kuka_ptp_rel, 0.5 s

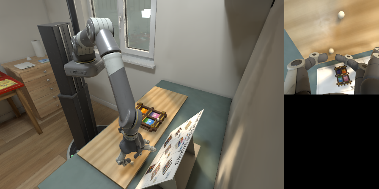R joints 44 64 -3 79 -6 43 -108, 496 -457 54, 0 0 -100, 68 74 0, 21, tips 0 -23 158, 30 124 157, 0 21 161, -30 125 157. Torso joints 884. Base. Camera 622 -885 729, -15 83 -54, 98 19 1

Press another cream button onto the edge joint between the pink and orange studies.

PTP_REL {A1 0.19, A2 2.88, A3 0.27, A4 -1.74, A5 0.21, A6 -1.36, A7 0.51}
GRIP(20.9)
